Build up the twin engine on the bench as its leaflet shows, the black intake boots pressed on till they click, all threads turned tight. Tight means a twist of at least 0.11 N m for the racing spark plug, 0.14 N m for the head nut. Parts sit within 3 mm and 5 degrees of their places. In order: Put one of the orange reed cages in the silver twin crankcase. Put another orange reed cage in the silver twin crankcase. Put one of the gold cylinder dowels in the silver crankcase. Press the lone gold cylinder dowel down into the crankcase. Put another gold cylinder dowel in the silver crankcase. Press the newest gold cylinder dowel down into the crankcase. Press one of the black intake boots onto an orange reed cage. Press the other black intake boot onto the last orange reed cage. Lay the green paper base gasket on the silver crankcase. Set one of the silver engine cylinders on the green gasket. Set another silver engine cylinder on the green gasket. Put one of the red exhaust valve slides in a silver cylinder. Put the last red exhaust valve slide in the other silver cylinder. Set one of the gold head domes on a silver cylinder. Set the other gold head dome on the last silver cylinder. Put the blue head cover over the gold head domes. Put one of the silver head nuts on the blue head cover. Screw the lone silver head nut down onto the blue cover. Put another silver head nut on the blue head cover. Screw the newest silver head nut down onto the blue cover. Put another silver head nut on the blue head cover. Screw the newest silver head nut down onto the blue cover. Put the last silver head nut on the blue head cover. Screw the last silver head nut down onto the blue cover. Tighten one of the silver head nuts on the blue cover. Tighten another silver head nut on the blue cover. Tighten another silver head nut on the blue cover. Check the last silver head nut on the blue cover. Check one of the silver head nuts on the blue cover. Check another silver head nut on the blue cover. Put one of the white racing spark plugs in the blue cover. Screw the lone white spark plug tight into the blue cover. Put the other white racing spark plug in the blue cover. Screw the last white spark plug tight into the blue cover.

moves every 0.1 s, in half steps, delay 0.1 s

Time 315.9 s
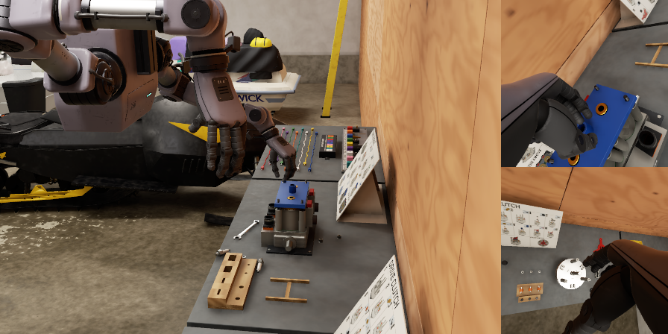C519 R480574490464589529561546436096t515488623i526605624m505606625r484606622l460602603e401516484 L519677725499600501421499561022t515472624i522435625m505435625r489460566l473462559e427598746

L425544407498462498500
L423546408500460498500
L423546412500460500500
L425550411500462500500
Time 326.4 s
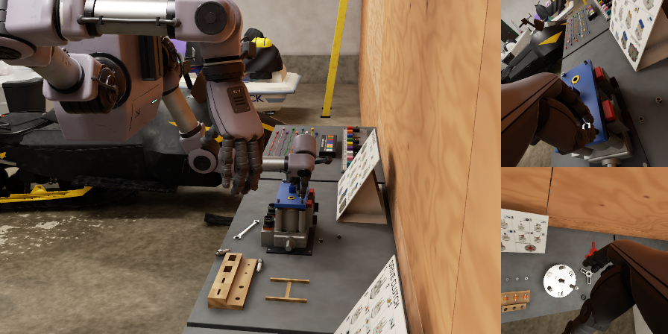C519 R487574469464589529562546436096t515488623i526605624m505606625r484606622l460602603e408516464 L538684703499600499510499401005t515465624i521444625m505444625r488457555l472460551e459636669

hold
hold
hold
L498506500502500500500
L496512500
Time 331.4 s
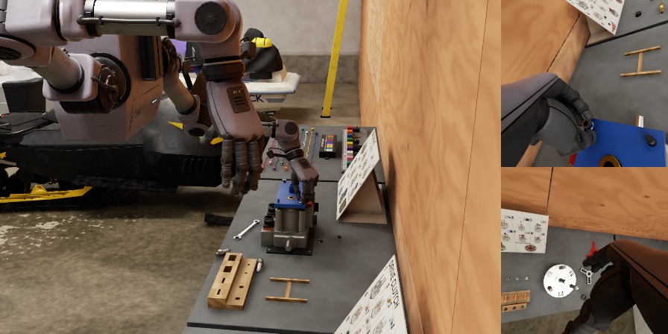C519 R486574469464589529562546436096t515488623i526605624m505606625r484606622l460602603e408516464 L537689703499600501438498578014t515467624i522438626m505439625r488457555l472460551e448618708

L502498498500402496500m500499500
L502498498500404496500m500499500
L502498498500406496500
L502500498500400498500
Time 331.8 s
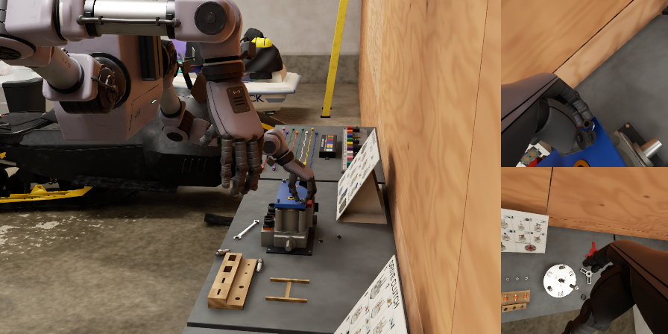C519 R486574469464589529562546436096t515488623i526605624m505606625r484606622l460602603e408516464 L537689703499600500402499518014t515467624i522438626m505438625r488457556l472460552e434623705

L502500498502388500500i500499500r500502504l500501503
L502500500502384500500
L502500500502384500500r500501503l500501502
L502500500502384500500t500501500r500501503l500501503
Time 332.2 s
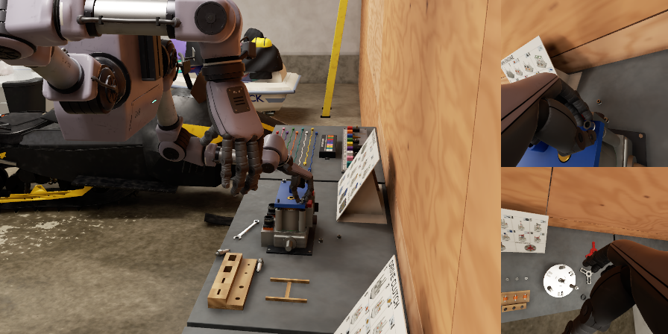C519 R486574469464589529562546436096t515488623i526605624m505606625r484606622l460602603e408516464 L537689703500600499417499445014t515467624i522438626m505438625r488459559l473461554e434634688

L502498500502386500500r500501504l500501503
L502498500502386502500m500499500r500501504l500501503
L502500500502384502500
L504498498502386502500l500500501
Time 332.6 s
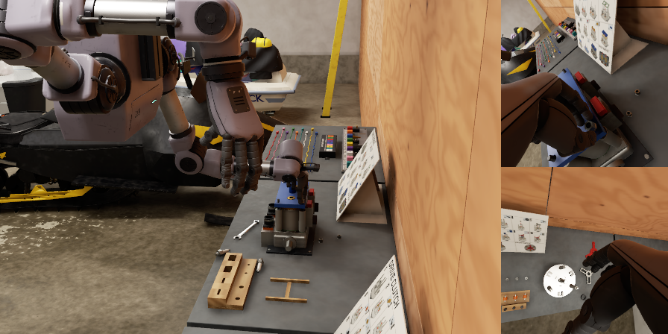C519 R486574469464589529562546436096t515488623i526605624m505606625r484606622l460602603e408516464 L537689703500600499486499401016t514469624i522437626m505438625r489460564l473462557e451638672

L502498498502386502500t501500500i500503499m500501500r500500502l500500502
L502498500500386502500t501497500i499506499m500504500
L500498500500388502500t500501501
L500496500500418504500i500504500m500504500
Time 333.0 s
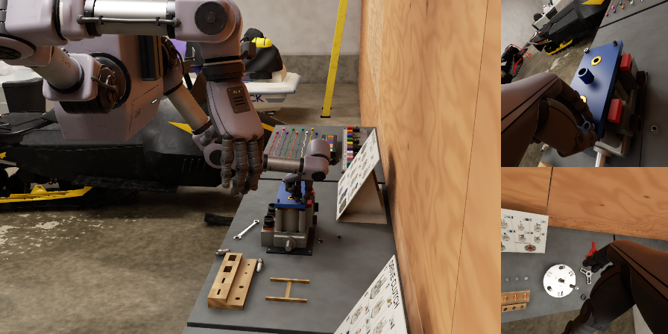C519 R487574469464589529562546436096t515488623i526605624m505606625r484606622l460602603e408516464 L537689703501600500564499423014t515468624i522440625m505439625r489460566l473462559e474629666

L500496500500462502500t500502500m500504500
L498500498500522502500i500499500m500504500
L498500498500578500500m500505500
L498502498500606500500t500496499i500501499m500501499
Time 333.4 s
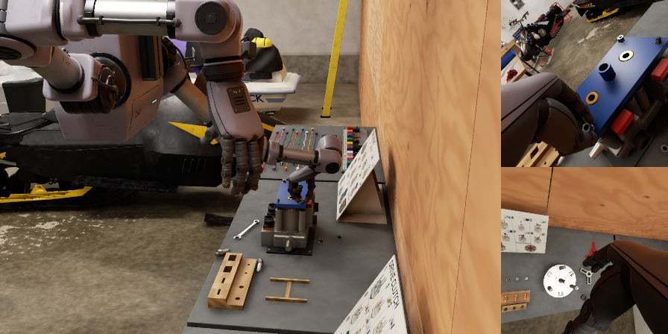C519 R487574470464589529562546436096t515488623i526605624m505606625r484606622l460602603e408516464 L537688703500600501583500445011t515470624i521443625m505443625r489460566l473462560e482624666

L500500500500614500500t501490498i500505499m500502498r500500498l500500498
L502500500500616500500t501485496i499507498m500503497r500500497
L498500500500616500500t501486496i499507498m500505498l500500497
L498500500500614498500i499508497r500500497
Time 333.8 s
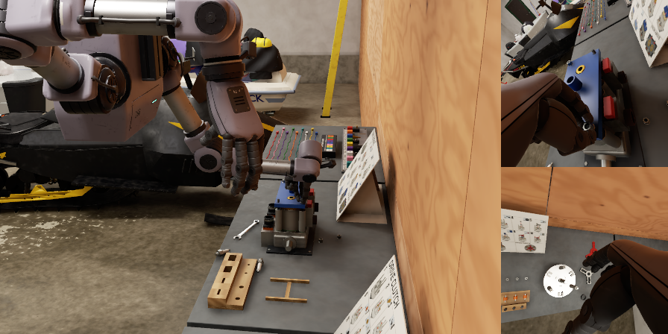C519 R487574469464589529562546436096t515488623i526605624m505606625r484606622l460602603e408516464 L537689703500600500518500402006t515466624i521443625m505446624r489460564l473462558e460636667

L498500502500614498500i499509497r500500497l500500498
L498500502500614498500l500500498
L498500500500616498500r500500497l500500498
L498500500500616498500m500502499l500500498
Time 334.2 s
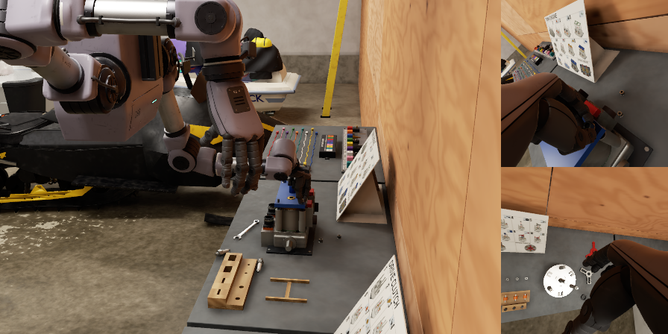C519 R487574469464589529562546436096t515488623i526605624m505606625r484606622l460602603e408516464 L537689703500600500432500427005t516465624i521443625m505447624r489460561l473462555e436636684

L498500500500616500500i499510497r500499497l500499498
L498500500500608500500
L498500500498602500500r500499498l500499498
L498500502498598500500
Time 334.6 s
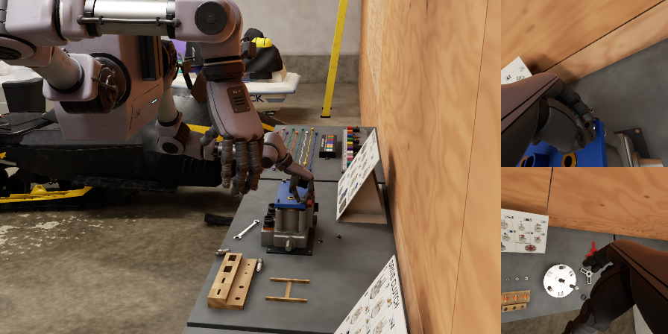C519 R487574469464589529562546436096t515488623i526605624m505606625r484606622l460602603e408516464 L537689703500600501401500490005t515465624i521442626m505447624r488459558l473462553e432628699

L498500502498596500500
L498500502498598500500t501490497i499511496r500499499l500499499
L498500502498602502500
L498500502498604502500
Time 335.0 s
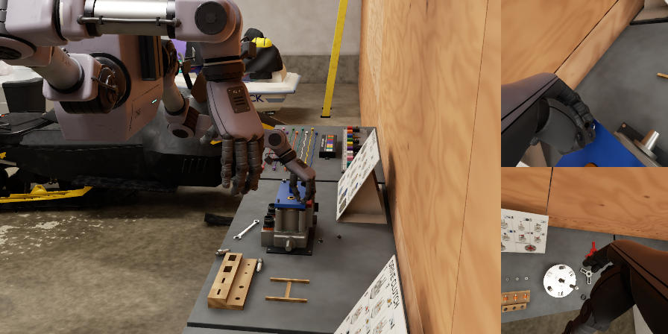C519 R487574469464589529562546436096t515488623i526605624m505606625r484606622l460602603e408516464 L537689703500600501418499557005t515465623i521442626m505446624r488459557l473461552e441619709

L498500502498612500500
L498500502498616500500t500492498i499509497r500499500
L498500502500610502500t500497499i500504499m500501500
L498500502502604502500t500501500i500499500m500499500r500501500
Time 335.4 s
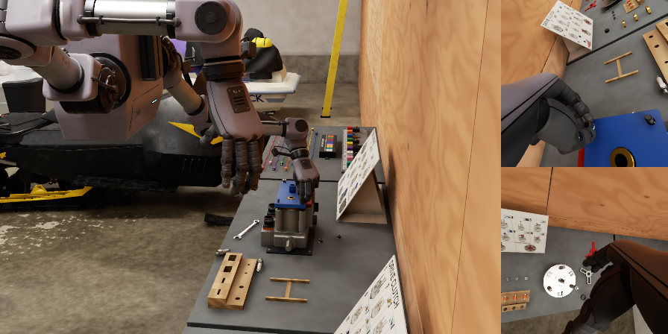C519 R487574469464589529562546436096t515488623i526605624m505606625r484606622l460602603e408516464 L537689703501600500494500600005t515464624i521442626m505446624r488458556l472460551e471616697

L498498500500578502500r500501500
L498498500500544504500t500502500m500499500
L496498500502520504500i500500499m500499500
Lt500503500i500498500m500497500
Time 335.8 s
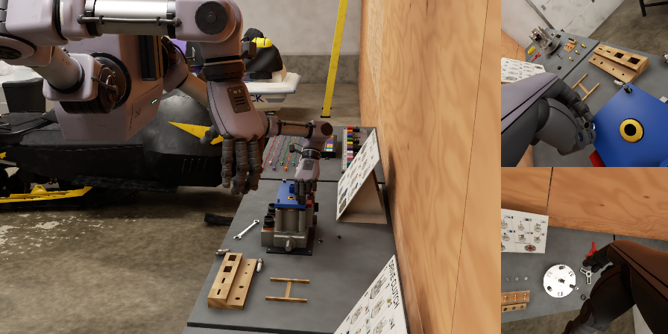C519 R487574469464589529562546436096t515488623i526605624m505606625r484606622l460602603e408516464 L537689703501600499538500592008t515466624i522440626m505445624r488458556l472460551e486610688

Li500497500
Li500498500m500497500
Lt500499500
L500502502500478500500
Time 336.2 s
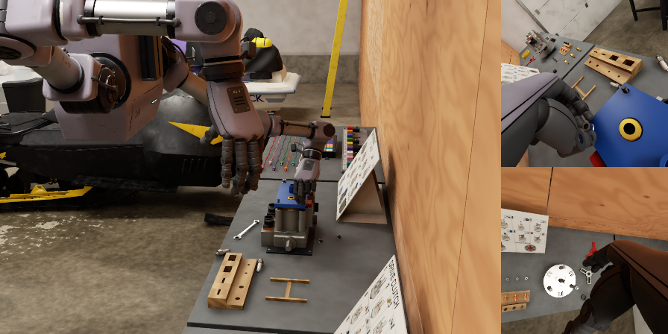C519 R487574469464589529562546436096t515488623i526605624m505606625r484606622l460602603e408516464 L537689703500600500541500591014t515469624i522438626m505442625r488458556l472460551e487610687

L502502502500442498500t500498500
L498502502500418498500t500499500i500498500m500498500r500501504l500501503
L496500500498402500500t500501501i500499500r500501505l500502505
L500498498498392498500m500498501r500501505
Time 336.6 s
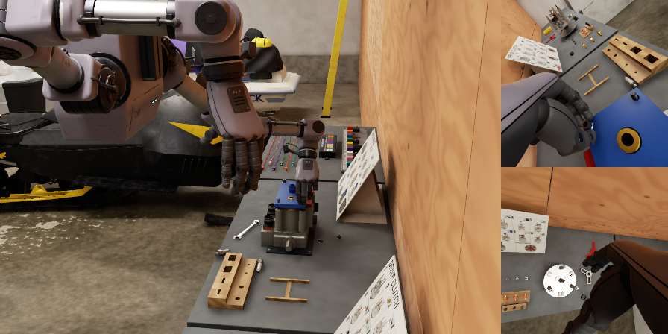C519 R486574470464589529562546436096t515488623i526605624m505606625r484606622l460602603e408516464 L537689703500600501507499600013t515467624i522438626m505440625r488459557l472461552e473616695

L498498498498388498500r500501504l500501503
L498500496498388498500
L500500496498394496500l500500501
L502498498498402496500
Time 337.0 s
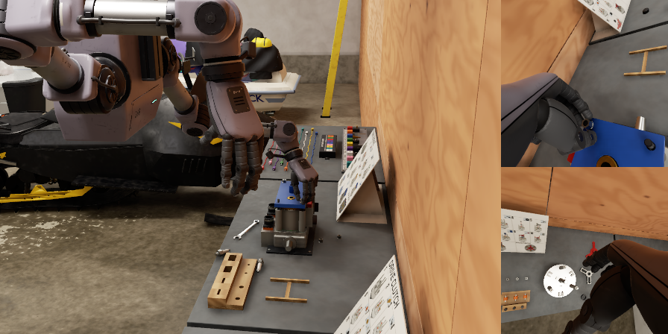C519 R486574469464589529562546436096t515488623i526605624m505606625r484606622l460602603e408516464 L536689703498600501434498575016t515468625i522437626m505438626r489460563l473462557e447618708

L502498498500406496500
L502498496500404496500r500500501l500500501
L502498496500402496500
L502498498500394498500r500500501l500500501
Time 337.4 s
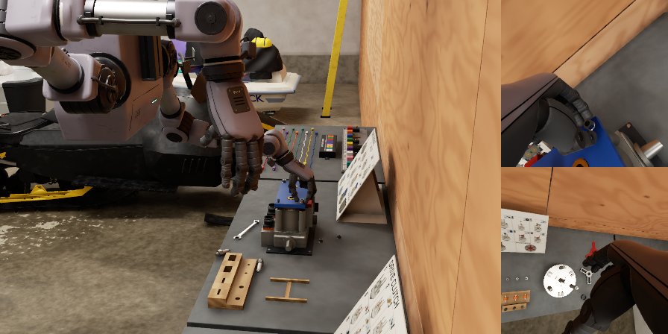C519 R486574469464589529562546436096t515488623i526605624m505606625r484606622l460602603e408516464 L537689703499600500401499514016t515468625i522437626m505438626r489460563l473462557e434624705

L502500498502388500500r500500502l500500501
L502500498502384500500i500501500l500500501
L502500498502384500500l500500501
L502498500502384500500
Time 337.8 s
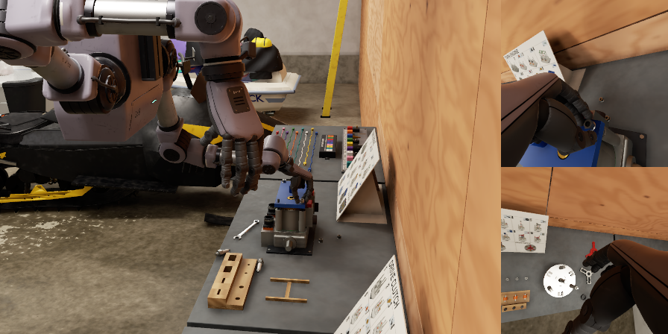C519 R486574469464589529562546436096t515488623i526605624m505606625r484606622l460602603e408516464 L537689703499600499420499439016t515468625i522437626m505438626r489460565l473462558e435635687

L502498498502386500500
L502498498502384502500
L502500498502386502500
L504498500502384502500
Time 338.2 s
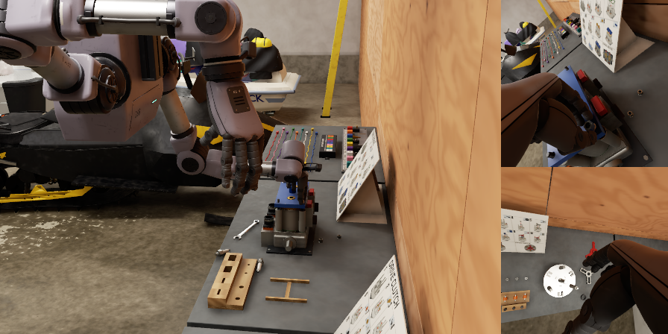C519 R486574469464589529562546436096t515488623i526605624m505606625r484606622l460602603e408516464 L537689703500600499492499400015t515468625i522438626m505438626r489460566l473462559e452637671

L502498500502386502500t500499500i500504500m500503500
L500498500500386502500i499506500m500506500
L500496498500396502500i499507500
L500496500500430502500i499507500m500506500
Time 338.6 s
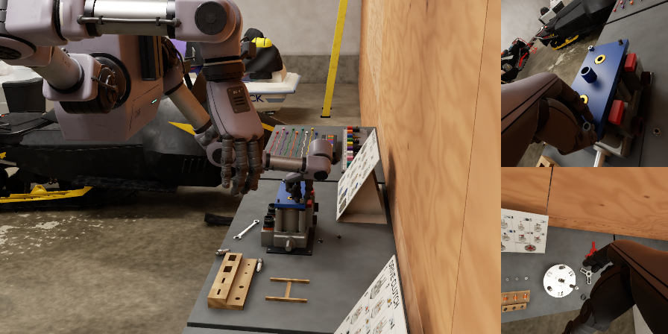C519 R487574469464589529562546436096t515488623i526605624m505606625r484606622l460602603e408516464 L537689703501600500569499428012t515468625i521441626m505441626r489460566l473462559e476628666

L500498500500478502500i500504500m500506500
L498500498500540502500t500497500i500503499m500504500
L500502498500590500500t501491498i500505498m500502498
L500502498500610500500t502486496i499508497m500504497r500500497l500500498
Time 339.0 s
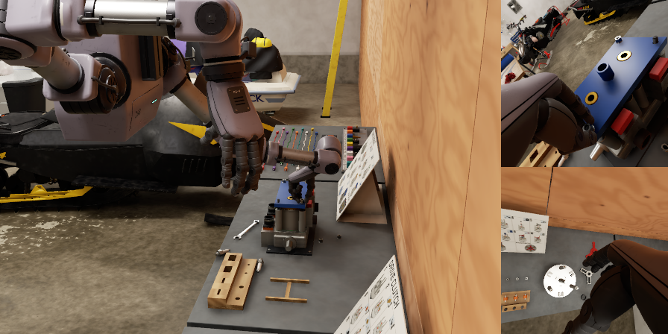C519 R487574470464589529562546436096t515488623i526605624m505606625r484606622l460602603e408516464 L537688703500600500581501441008t515469625i521444627m505446627r489460566l473462559e481625666

L500500500500616500500t502483495i499511496m500504497
L500500500500614500500t501485495r500500497l500500497
L498500500500614500500i499512496r500500497
L498500500500616498500l500500498
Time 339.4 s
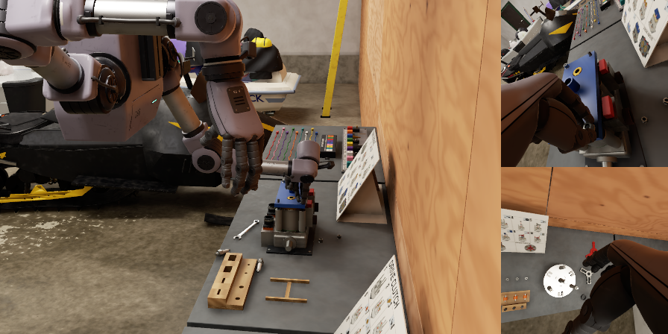C519 R487574469464589529562546436096t515488623i526605624m505606625r484606622l460602603e408516464 L537689703499600500512500401005t515466625i521444626m505447625r489460563l473462557e459636668

L498500500500618498500i499512495r500500497l500500498
L498500500500616498500
L498500500500616500500m500503498r500499497l500499498
L496498500500616500500
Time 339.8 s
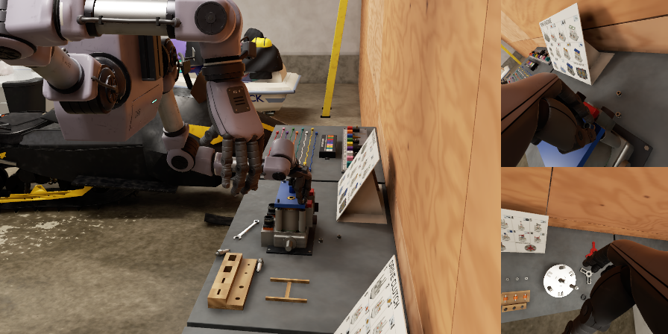C519 R487574469464589529562546436096t515488623i526605624m505606625r484606622l460602603e408516464 L537689703500600500435500424005t515466624i521444626m505448624r489460559l473462554e439637681

L496498500498614498500r500499498l500499498
L496498500498608498500
L498498502500600500500r500499499l500499498
L498500502500598500500
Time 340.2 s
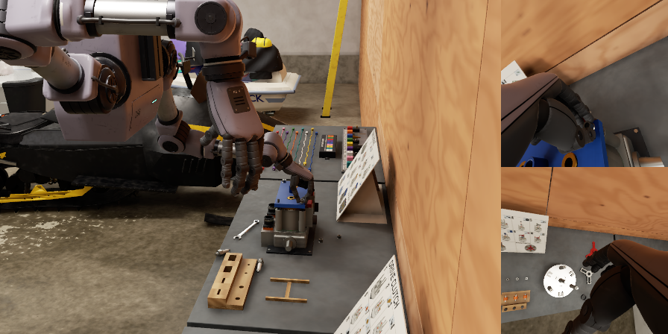C519 R487574469464589529562546436096t515488623i526605624m505606625r484606622l460602603e408516464 L537689703500600500400500495005t515465624i521443626m505447624r488459557l473461552e432627700

L496500502498594500500
L496500502498598500500m500503499r500499499
L498500504500604502500
L498498504500608502500
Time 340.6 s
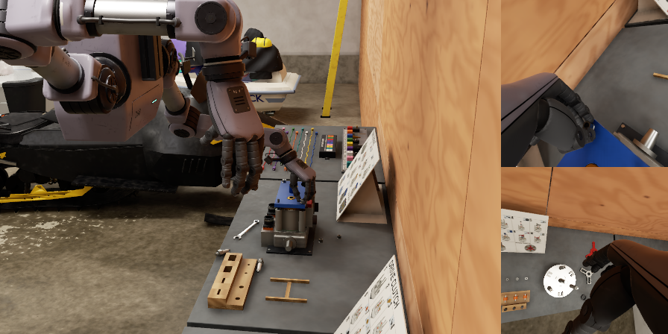C519 R487574469464589529562546436096t515488623i526605624m505606625r484606622l460602603e408516464 L537689703500600501421500561005t515464624i521443626m505447624r488458556l472460551e442619709

L498498504498614500500
L498500504498616500500t501492498i499509498m500503499
L498500502500610502500t500498500i500502500m500501500
L498500502502598502500t500501500i500500499m500499500
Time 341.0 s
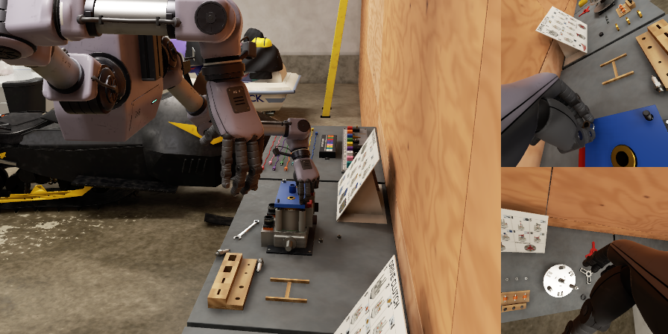C519 R487574469464589529562546436096t515488623i526605624m505606625r484606622l460602603e408516464 L537689703501600500489500599005t515464624i521442627m505446625r488457556l472460551e466617699

L498498500500570502500i500500499
L496498500500532504500t500502500i500501499m500499500
L496500502502482502500m500498500
L498502502502442502500t500503500i500498500m500496500
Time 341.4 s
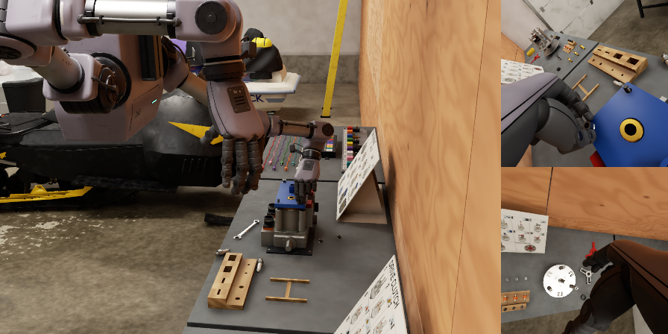C519 R487574469464589529562546436096t515488623i526605624m505606625r484606622l460602603e408516464 L537689703500600499538501592009t515466624i522439627m505445625r488457556l472460551e487610687

L496502502502418500500t500504500i500496499m500493500r500501504l500501503
L498500500500400500500t500503500i500496499m500493500r500501505l500501504
L496500498498388498500t501500500i500498498r500500506l500501505
L498498496498388498500t500499500i500500499m500499500r500501506l500501505
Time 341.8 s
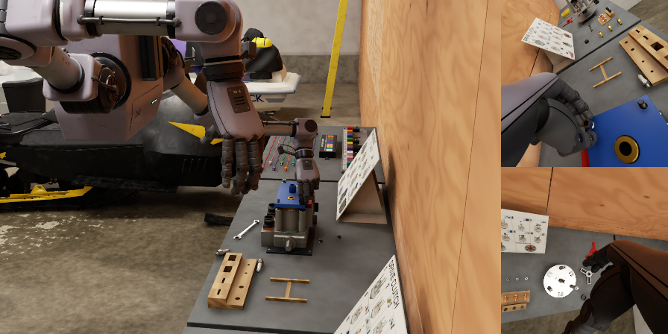C519 R487574469464589529562546436096t515488623i526605624m505606625r484606622l460602603e408516464 L537689704499600502485498599017t515470624i522436626m505438625r488458559l473461553e465618700

L500498494498388498500i500502499l500501504
L500498496498394496500i500504500r500502504l500501503
L500498496498402496500r500501502
L502498494498404496500
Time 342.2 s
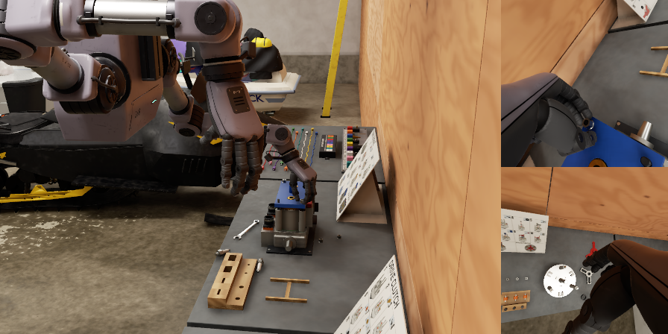C519 R486574469464589529562546436096t515488623i526605624m505606625r484606622l460602603e408516464 L537689704499600501414498552016t515469624i522437625m505437625r489460565l473462559e438620708

L502498494498404496500
L500498496500402496500
L502498496500394498500
L502500496500386498500
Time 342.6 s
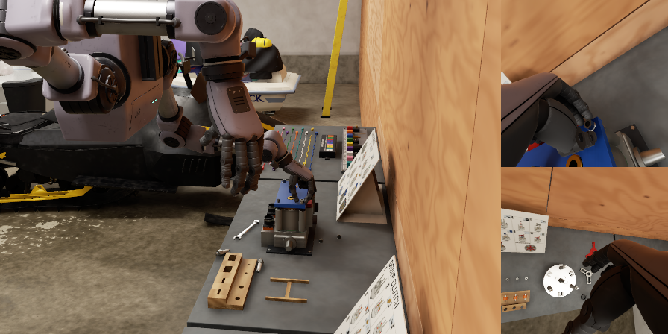C519 R486574469464589529562546436096t515488623i526605624m505606625r484606622l460602603e408516464 L537689703499600500400499493016t515469624i522438625m505437625r489460566l473463559e432627700

L502500498502384498500
L502498498502382498500
L502498496502384500500i500499500
L502498498502386500500
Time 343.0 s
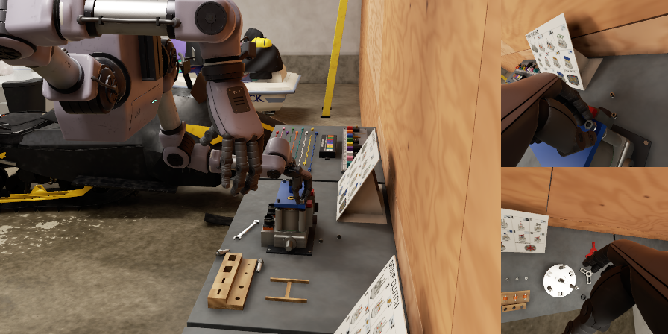C519 R486574469464589529562546436096t515488623i526605624m505606625r484606622l460602603e408516464 L537689703500600500438500421016t515469624i522438625m505437625r489460566l473463559e439637681

L502498498500384500500
L502498498500386500500
L502498498500384500500
L502498498500384502500i500503500m500502500
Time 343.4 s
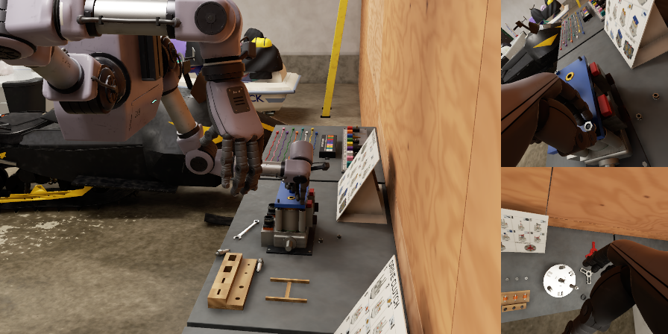C519 R486574469464589529562546436096t515488623i526605624m505606625r484606622l460602603e408516464 L537689703500600500516499401016t514469624i522437625m505437625r489460566l473463559e459636668

L502498500500384502500i500505500m500504500
L502498500500398502500m500504500
L500498500500436502500i500505500m500505500
L498498498500472502500i500505500m500505500
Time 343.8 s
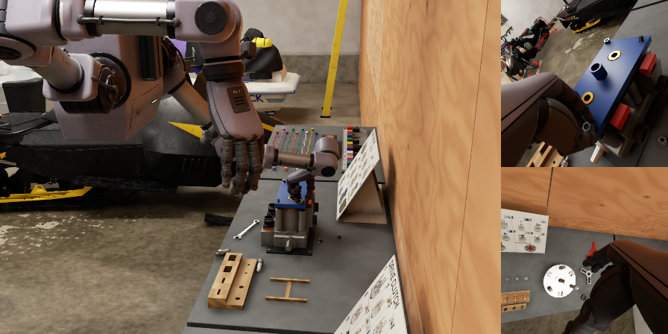C519 R487574469464589529562546436096t515488623i526605624m505606625r484606622l460602603e408516464 L537689703500600500582500443013t514469624i521441625m505441625r489460566l473463559e482624666

L498500498500492500500i500505500m500505500
Li500501500m500505500
Lt501498500i500502499m500501500
L500500498500500500500t501492498i500504498m500501499r500500499l500500499
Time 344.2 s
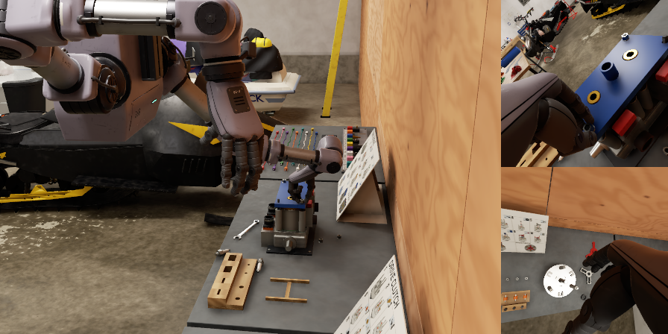C519 R486574469464589529562546436096t515488623i526605624m505606625r484606622l460602603e408516464 L537689703500600500589500454009t514469624i521444626m505446625r489460566l473463559e485621666

Lt501488497i499507498m500503498r500500497l500500497
hold
Li499508498m500504498r500500497
L500500500500502500500r500500497l500500498
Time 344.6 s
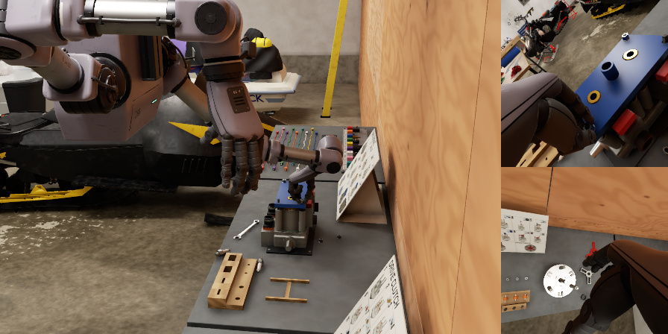C519 R487574469464589529562546436096t515488623i526605624m505606625r484606622l460602603e408516464 L537689703500600500589500454006t514467624i521445626m505447625r489460563l473463557e485621666

L502500500500538500500t502490497l500500498
L502502500500582500500r500500497l500500498
L500502500500608500500t502490497r500499497l500499498
L500500500500614500500t502488496i499510496m500504498l500499498
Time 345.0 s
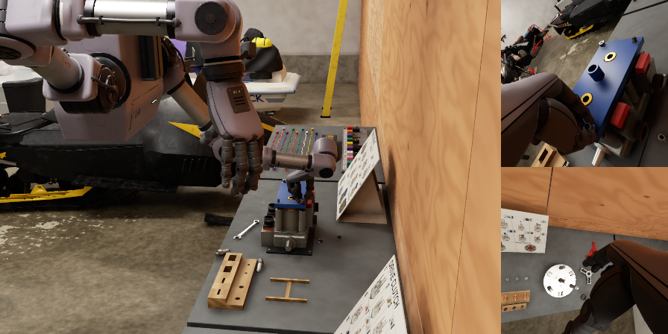C519 R486574469464589529562546436096t515488623i526605624m505606625r484606622l460602603e408516464 L537689703500600500566500425006t515467624i521444626m505447624r489460560l473463554e478627665

L500500500500616498500t502487496r500499498l500499498
L500500500500614498500t501486496i499511496m500504498r500499498l500499498
L498500500500616498500
L498500500500614500500r500499499l500499499
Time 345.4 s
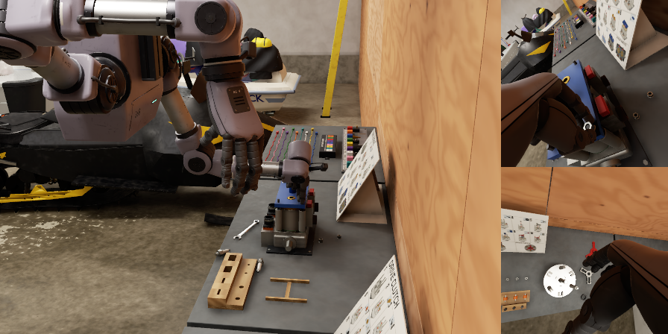C519 R486574469464589529562546436096t515488623i526605624m505606625r484606622l460602603e408516464 L537689703500600500487500401005t515466624i521444626m505448624r488459557l473461552e455637669

L498500500500616500500r500499499l500499499
L498500500500616498500
L496500500500614498500
L496500500498616498500
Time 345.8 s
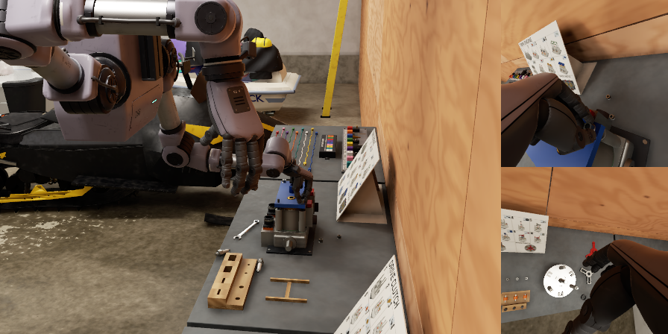C519 R487574469464589529562546436096t515488623i526605624m505606625r484606622l460602603e408516464 L537689703500600501418500443005t515466624i521444626m505448624r488457556l472460551e437636684

L496500500498608500500
L496500500498600500500
L496502502498598500500t501489496i499513495
L496502502498596500500
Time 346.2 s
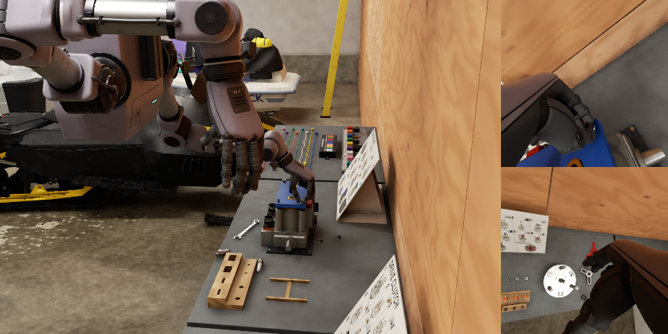C519 R487574469464589529562546436096t515488623i526605624m505606625r484606622l460602603e408516464 L537689703500600501402500517005t514465624i521443627m505447625r488457556l472460551e433625702

L496502502500594502500
L496500504500602502500
L496500504498608502500
L496500504498610502500
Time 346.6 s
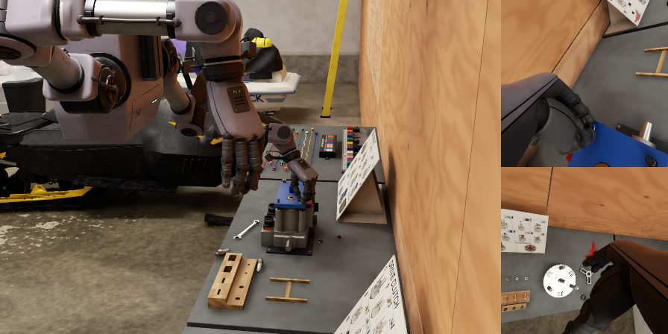C519 R487574469464589529562546436096t515488623i526605624m505606625r484606622l460602603e408516464 L537689703500600501437499578005t514465624i521443626m505447624r488457556l472460551e445618708

L498500504500612502500t501491498i499509497m500503499
L498500504500606502500t500496499i500504499m500501500
L498500504500602502500t500501500i500499500m500499500
L496500502500580502500
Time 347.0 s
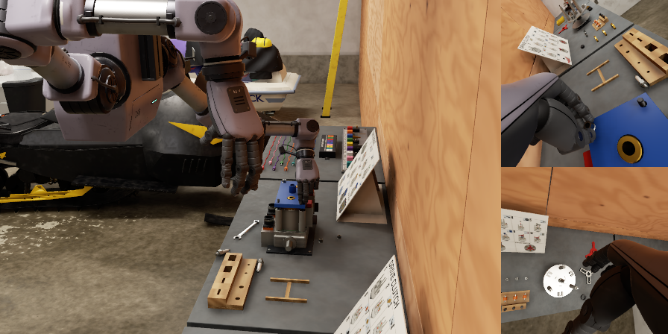C519 R487574469464589529562546436096t515488623i526605624m505606625r484606622l460602603e408516464 L537689703501600500511500599006t515465624i521441627m505447625r488457556l472460551e471617697

L496498500500546504500t500502500m500499500
L496500502502502504500t500501500i500502499m500498500
L498500504502458502500t500503500i500501499m500497500
L494502504502428500500t500504500i500499499m500496500
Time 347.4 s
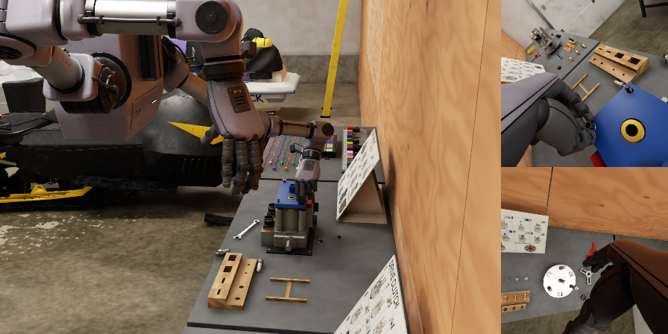C519 R487574469464589529562546436096t515488623i526605624m505606625r484606622l460602603e408516464 L538689703500600500532500595010t515467624i522439627m505445625r488457556l472460551e486610688

L496502502500408500500t500502500i500499499
L498500500500396500500i500499499m500498500
L498500500498390500500t500498500
L498500498498388498500t500497500
